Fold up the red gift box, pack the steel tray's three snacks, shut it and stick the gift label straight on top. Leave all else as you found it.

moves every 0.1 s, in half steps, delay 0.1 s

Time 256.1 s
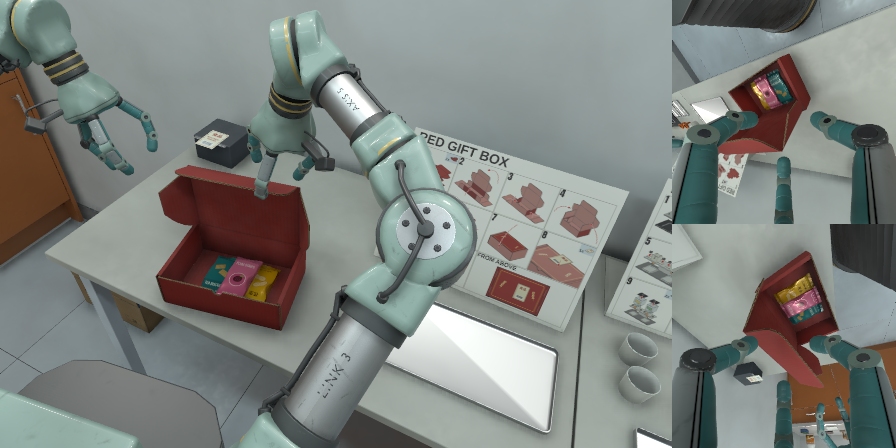C542 R483609401478595520404482478067t500458647i536521647m464521647e527578330 L418616416540591488411541520068t500542647i536479647m464479647e347596386

R536522535458546526500 L572494524492500507500
R528520529462540520500 L560494519494500506500
R519516521471530515500 L546494513495500504500
R512510513480522510500 L530494508497500503500
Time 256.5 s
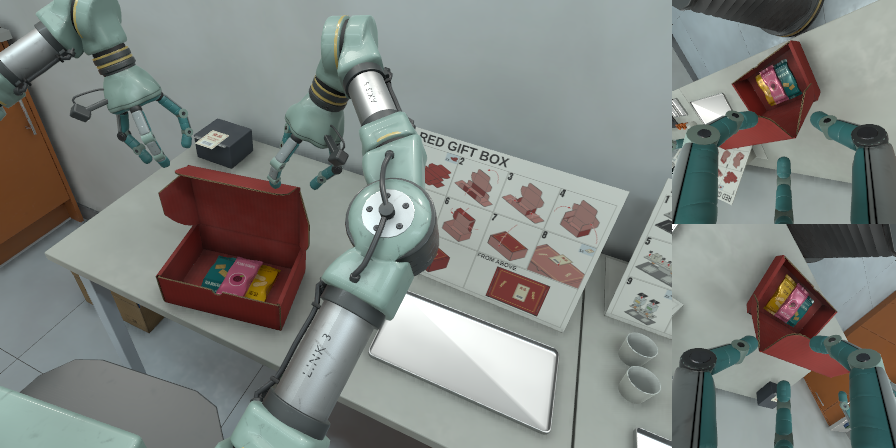C542 R490614407465593503408465515067t500458647i536521647m464521647e520582339 L432616421535592481409538518068t500542647i536479647m464479647e365591387

L515496502
hold
R498498494499500498500
hold
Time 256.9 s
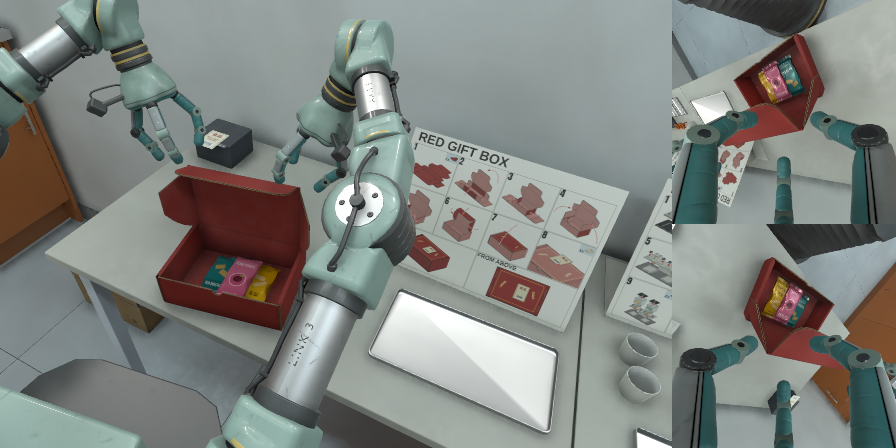C542 R491615409460592498411462527067t500458647i536521647m464521647e515584343 L436615423533592480409537518068t500542647i536479647m464479647e372589387

hold
R499500496
hold
hold
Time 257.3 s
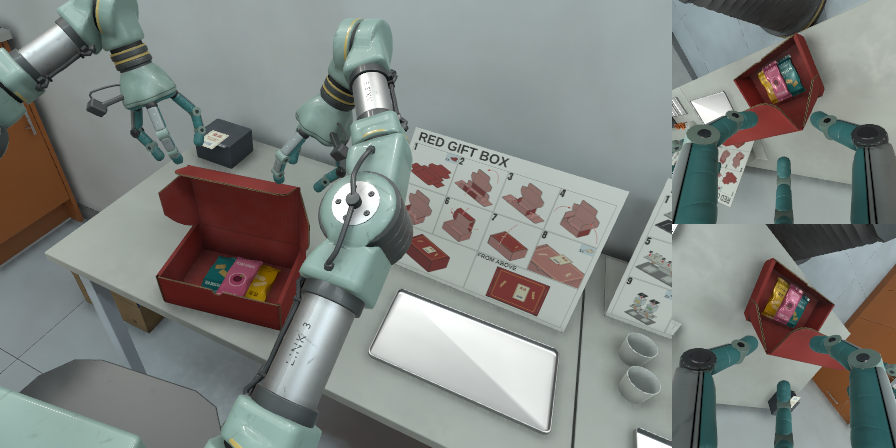C542 R491615409461592497411463527067t500458647i536521647m464521647e514584344 L436615423534592480409537518068t500542647i536479647m464479647e372590387

hold
hold
R496500493 L499500496
L497500497
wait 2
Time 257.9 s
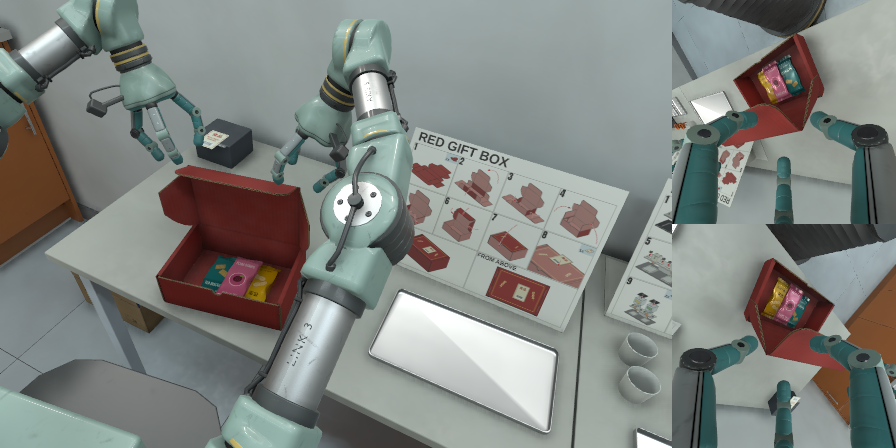C542 R491615409461592498411463527067t500458647i536521647m464521647e515584343 L436615423534592480409537518068t500542647i536479647m464479647e372590387

hold
R498530492498500501500 L498528494498500501500
R497560490496500501500 L500558492496500501500
R496582489 L497580490
R497576490495502504500 L500574492494500500500
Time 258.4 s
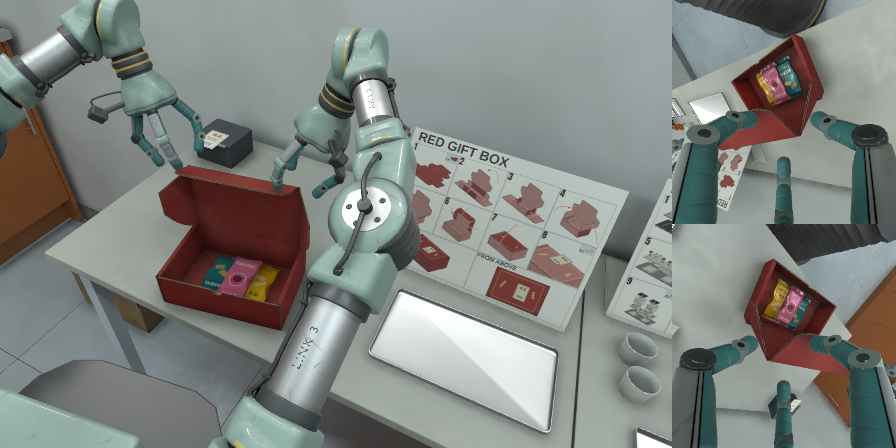C542 R491620408461592497411463527067t500458647i536521647m464521647e518587343 L435620422533592479409537517068t500542647i536479647m464479647e370593388

R501544491488504514500 L496542495482498495500
R503510495479504525500 L496510495469496489500
R500510494476506530500i500500499 L496510495464494484500
R494530494479508534500 L500530492464492480500
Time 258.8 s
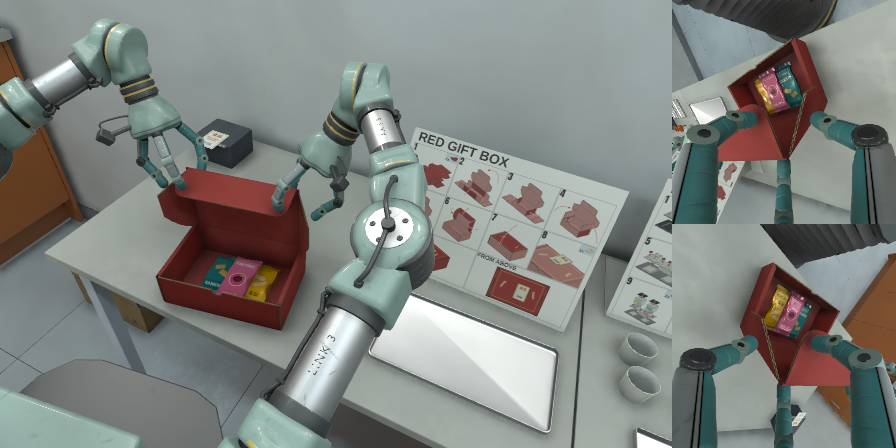C542 R491629407453588490415458532068t500458647i537522647m464521647e522594344 L435629422536588470410541512068t500542647i536479647m464479647e368601391

R481540493491512538500 L513538488472490471500
R470532499503514543500 L526530484482486462500
R466516498510514539500 L531516484490484461500
R468510497509512531500 L526510484494486468500i499500499
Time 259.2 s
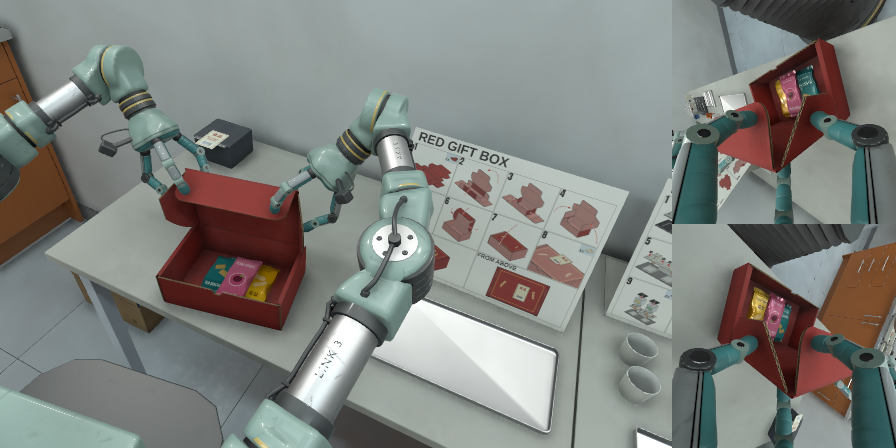C542 R488635407433573487429443540069t500458647i537521646m464521647e527604345 L438635420552574457418557498069t500543647i537479647m464479647e363613394

R476508489515508516500i498499501 L515508481504492480500t500499499
R483510480520504504500 L504512474517498486500
R489512470526502496500 L496514468525500492500
R489516466527500492500i498499500 L493518464529500493500i499500500
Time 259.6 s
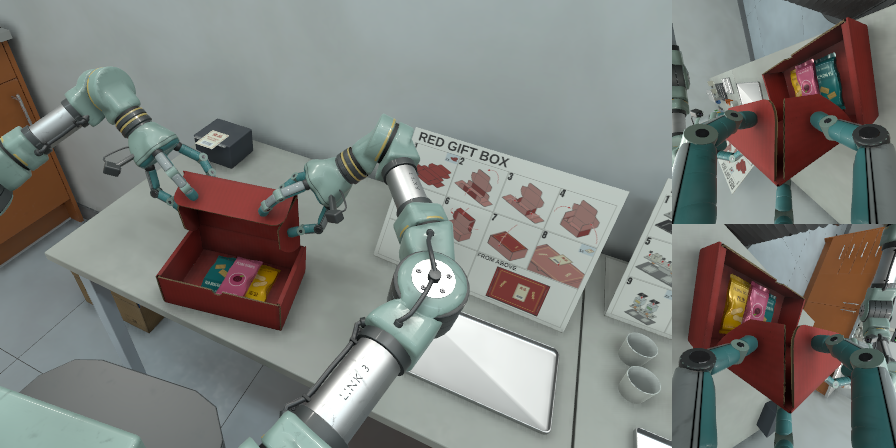C542 R483636407424565496439431539069t500458647i537521647m464521647e537612339 L441636418565565461427568493069t500542646i537479646m464479647e356624393

R489520464529500491500e546512452 L491518465529500493500i499500500e459536490
R491524463530500489500e542510454 L491522465530500495500
R490530461531500486500e542516452 L489530464533500498500t500500501
R490536461531500484500 L488536462534500500500
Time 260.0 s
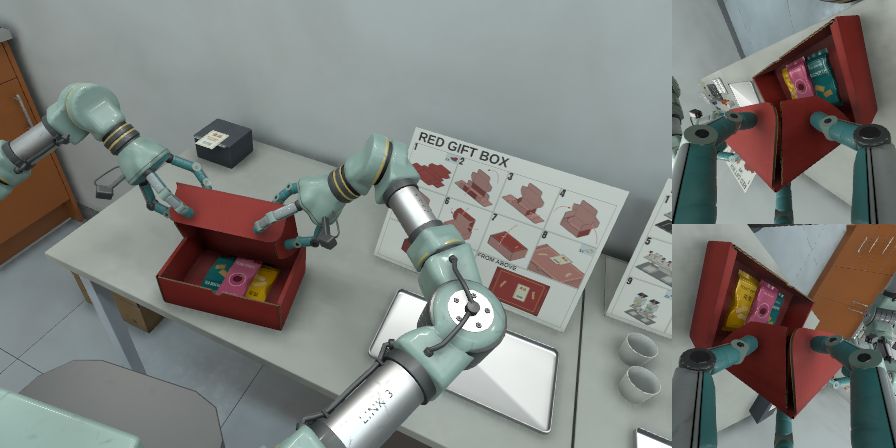C542 R481640400428569509435428526068t500458647i536521647m464521647e547614330 L440640411568569475430571508068t500542646i536478646m464479647e347630391

R493526471522500489500 L491528471525502499500i499501501
hold
R499502496 Lt500499500i499502501
hold
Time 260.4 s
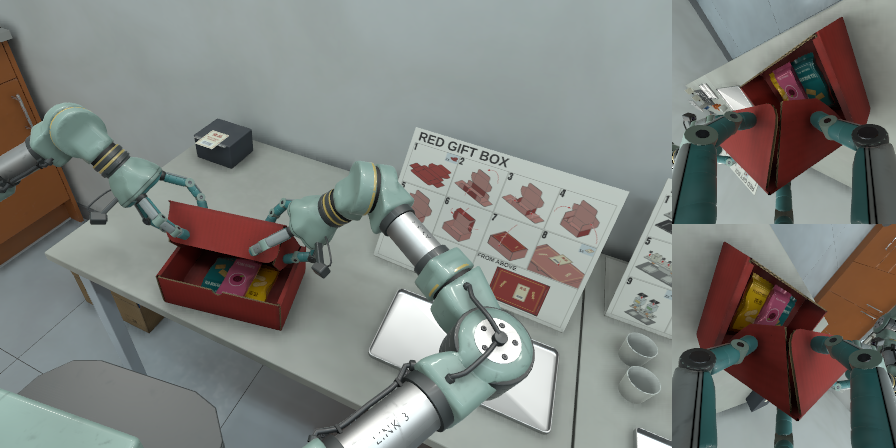C542 R480645395433572520430430515069t500458647i536522647m463521647e552617323 L438645406568572486431569520069t500542647i536477647m464479647e340634389

Rm501500500 L501498497i499503500
Ri500498500
Rm501500499 L501498497
Li499503499
R498504494503500495500 L500504494505500503500
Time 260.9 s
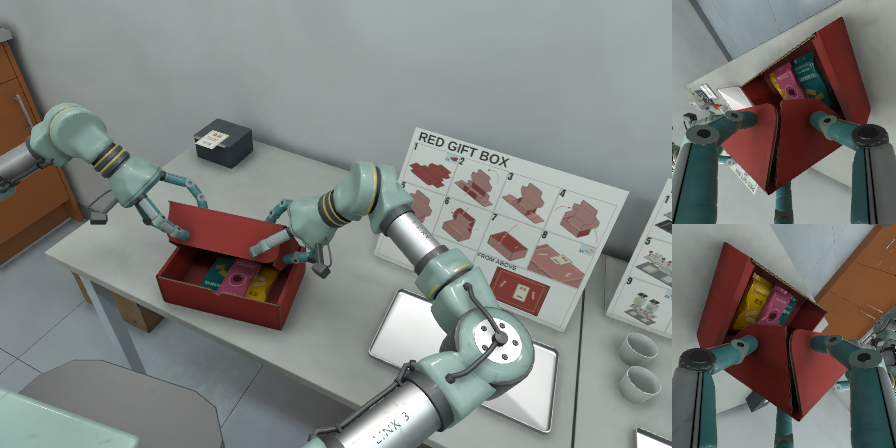C542 R480646395433572519430430515069t500458647i536521647m463521647e552617323 L438645406568572485431569520069t500542647i537478647m464479647e340634389

R496518487510500486500 L497518484514498506500i498503499
R493532477516500476500i499498499 L497532476525496513500
R490538474520502469500t500501499m501499500 L496538472531496520500
R494534475518504465500 L492534475532496524500
